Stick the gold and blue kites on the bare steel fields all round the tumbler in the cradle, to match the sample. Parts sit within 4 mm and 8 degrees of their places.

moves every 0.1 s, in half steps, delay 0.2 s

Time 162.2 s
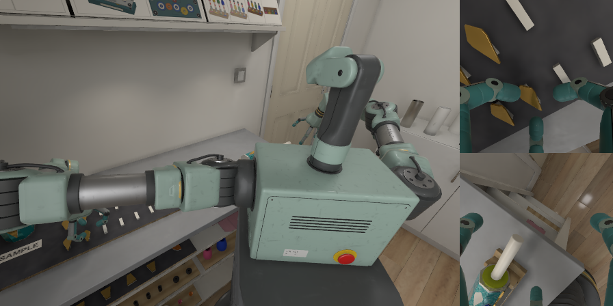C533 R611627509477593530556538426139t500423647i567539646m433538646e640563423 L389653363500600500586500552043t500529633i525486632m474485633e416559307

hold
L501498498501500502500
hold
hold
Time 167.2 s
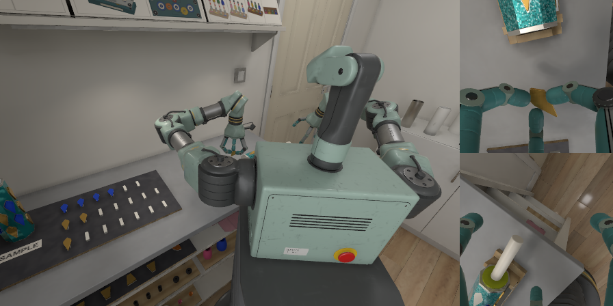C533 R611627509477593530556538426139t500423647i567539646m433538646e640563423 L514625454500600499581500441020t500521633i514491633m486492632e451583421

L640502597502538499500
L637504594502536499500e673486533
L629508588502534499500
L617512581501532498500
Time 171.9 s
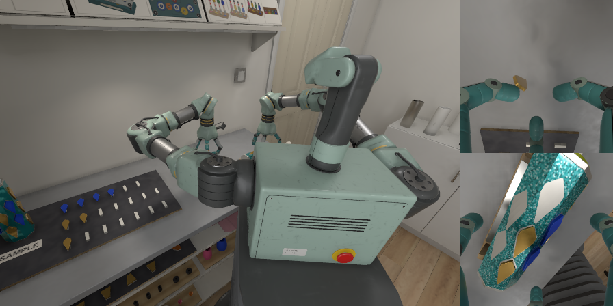C533 R552632474504600495561493421139t500423647i567539646m433538646e597554427 L478630454501600500594499466043t500529632i526485633m474485633e433585406

L466500483499490502500
hold
hold
hold
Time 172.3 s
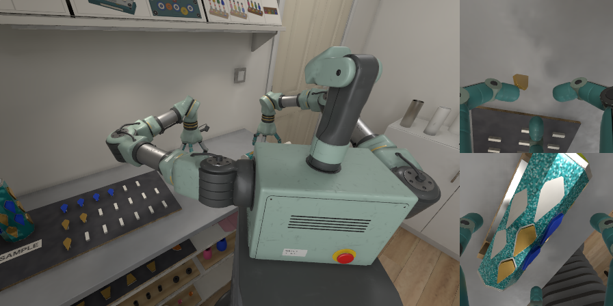C533 R552632474504600495561493421139t500423647i567539646m433538646e597555427 L465631448501600500598499478043t500529632i526485633m474485633e423585393

hold
R503496495500500500500
L501496496
R505496496
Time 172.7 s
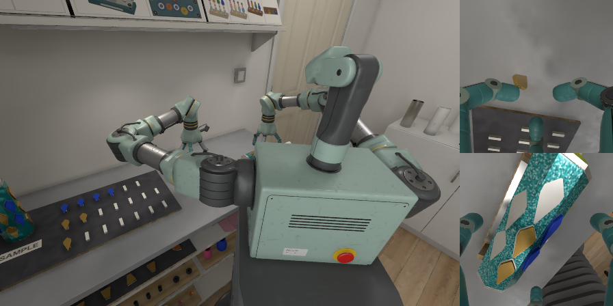C533 R552632474504600495561493421139t500423647i567539646m433538646e597555427 L465631448500600500598500478043t500529632i526485633m474485633e423585393

hold
hold
hold
R506494498 Lt500498500m501500500
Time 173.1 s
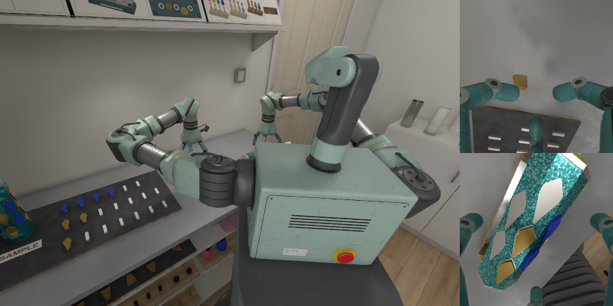C533 R552632474504600495561493421139t500423647i567539646m433538646e597555427 L465631448500600500598500478043t500529632i526485633m474485633e423585393

R518484505502500501500 L501502498t500494500i496503500m504503500
R537472518506500505500 L502508499
R570468537511500509500 L502518501t500496500i496502500m504503500
R602470555517500514500 L503528503t500497500i496502500m504502500
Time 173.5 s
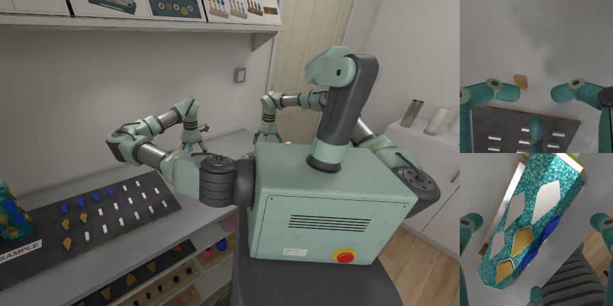C533 R554631475504600495561494421139t500423647i567539646m433538646e597554427 L465632448500600500598500478038t500526632i524486633m476486633e423585393

R630478569522500516500 L502536506i496502500m504502500
R644486575525500520500 L502542508t500498500
R649492578527500519500 L500546508t500500499i497502498m503501498
R652496579527500519500e605530489 L500546508t500499500i499501500m501500500
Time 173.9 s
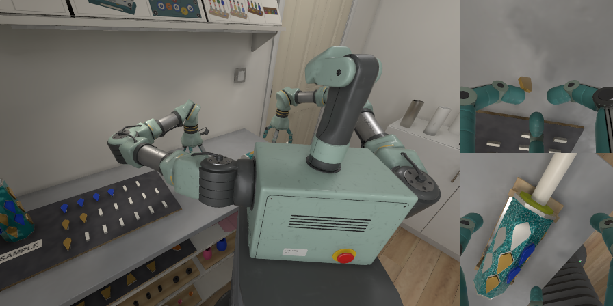C533 R569627485496600504561506421139t500423647i567539646m433538646e610552427 L465636449500600500598500478028t500522632i519489633m481489633e423587393

R652498581527500519500e592538487 L500542506t500500499i498501499m502501499
R650500580527500519500 L502536506t500497499i496502498m504503498
R639502573526500517500 L501528504t500499500i499500500m500501500
R621502561524500516500 L501520504t500500501i501499501m499499501
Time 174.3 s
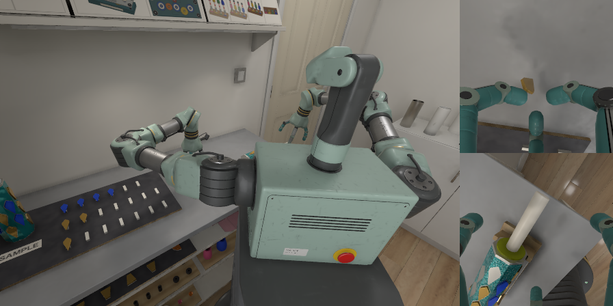C533 R593626499485597518559523423139t500423647i567539646m433538646e629555425 L465644451500600500598500478025t500521632i517490632m483490632e424590394

R583500539
hold
hold
hold
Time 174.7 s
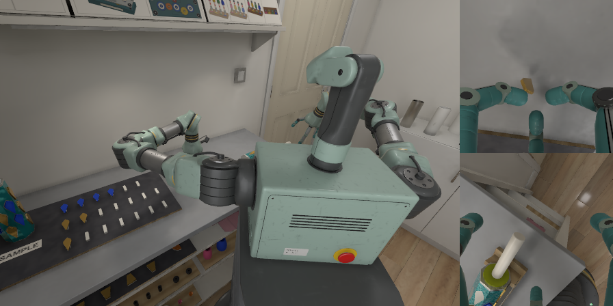C533 R610627509477593529557537426139t500423647i567539646m433538646e639562423 L465648452500600500598500478024t500520632i517490632m483490632e424592394

R501498496
hold
hold
hold
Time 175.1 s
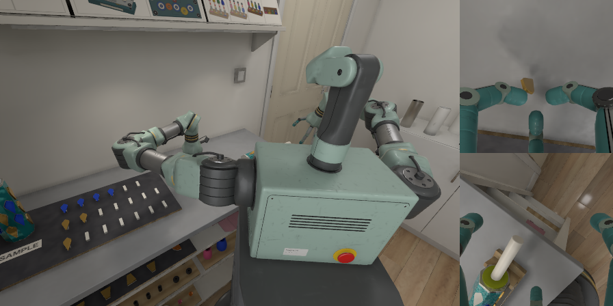C533 R611627510477593530557537427139t500423647i567539646m433538646e639563423 L465648452500600500598500478025t500521632i517490632m483490632e424593394

R501500496
hold
hold
L499500504
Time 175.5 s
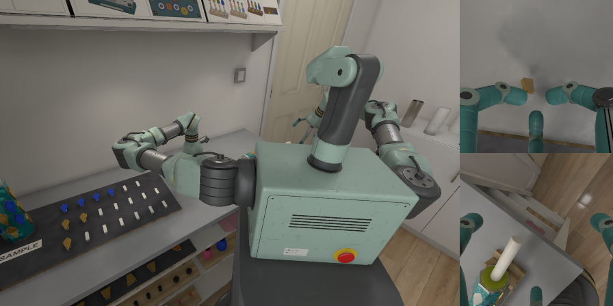C533 R611627510477593530557537427139t500423647i567539646m433538646e639563423 L465648452500600500598500478025t500521632i517490632m483490632e424593394

L495502512
L493506519
L490506522
L489506524
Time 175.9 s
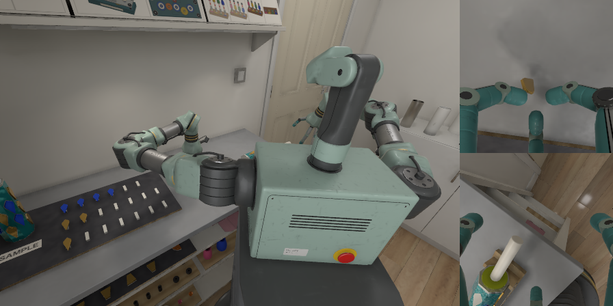C533 R611627510477593530557537427139t500423647i567539646m433538646e639563423 L464648453500600500598500478025t500521632i517490632m483490632e424593394

L489506524
L489506524
L491508524
L490510522
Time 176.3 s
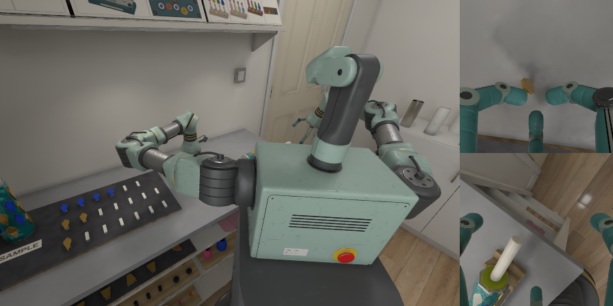C533 R611627510477593530557537427139t500423647i567539646m433538646e639563423 L462650457500600500598500478025t500521632i517490632m483490632e426593396

L491514519
L493514517
L496514514
L497510509
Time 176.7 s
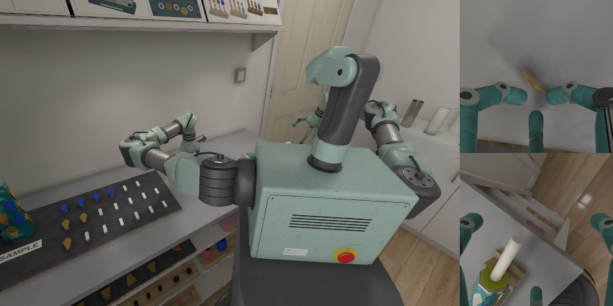C533 R611627510477593530557537427139t500423647i567539646m433538646e639563423 L460652461500600500598500478025t500521632i517490632m483490632e427594398

L498506507
L499502502
hold
hold
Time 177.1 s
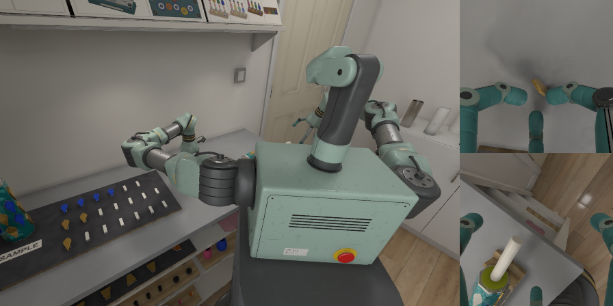C533 R611627510477593530557537427139t500423647i567539646m433538646e639563423 L459654463500600500598500478025t500521632i517490632m483490632e429595399

hold
L503498495500486500500t500504500i504498500m496498500
L502498493500470500500t500509500i508496500m491496500
L501500491500458500500e504518499
L501500491502454499500
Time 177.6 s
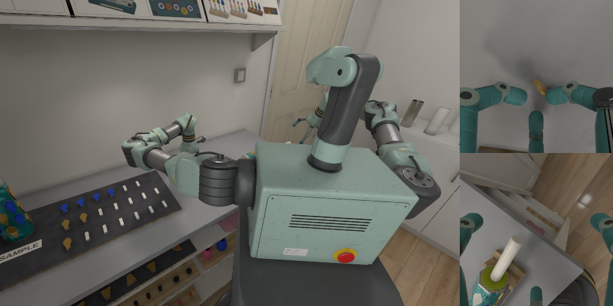C533 R611627510477593530557537427139t500423647i567539646m433538646e639563423 L459654463500600500598500480026t500521632i518489632m482489632e429595399

L501506491502454499500
L501508491500456500500
L500512494500468500500
L499514496
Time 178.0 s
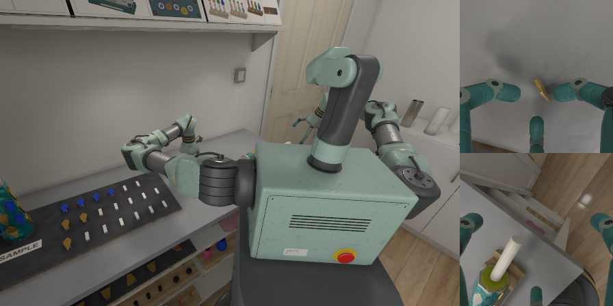C533 R611627510477593530557537427139t500423647i567539646m433538646e639563423 L459655462500600500600500504043t500529632i525486632m474486632e428597398

L495510497
L491506499
L487502498
L487498498
